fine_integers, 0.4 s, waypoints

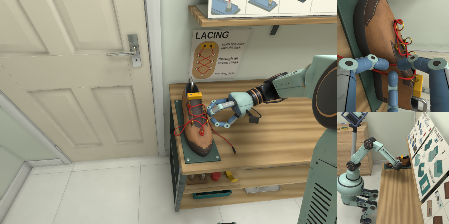R 449 23 898, -10 90 -42, 57 40 72, 17, tips 0 -16 133, 14 8 132, -14 8 132. Base. Head -5 46. Camera 92 204 1305, 70 -6 -72, -8 -100 0
44885,2275,89836,-6300,-22634,-14002,1685,0,-1639,13265,1426,830,13222,-1408,837,13249,0,0,0,-822,7988

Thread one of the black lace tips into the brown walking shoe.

44746,3658,89195,-6363,-22573,-13941,1685,0,-1574,13265,1430,833,13216,-1446,791,13280,10,-2,0,-847,7988
